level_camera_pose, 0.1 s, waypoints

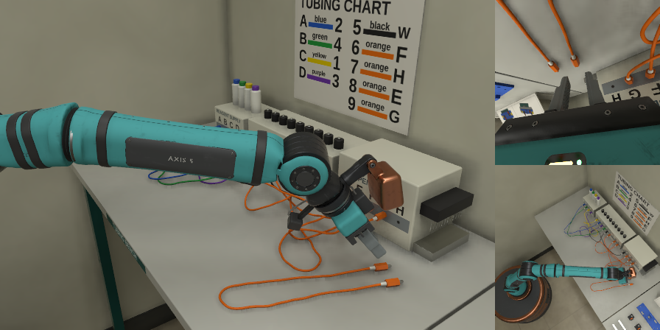R 218 474 669, 61 79 8, -13 0 99, 27. Camera 1384, -1 42 91, 100 3 0
R554619417561579508487500599027

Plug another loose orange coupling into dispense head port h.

R557629418561578509486500599027
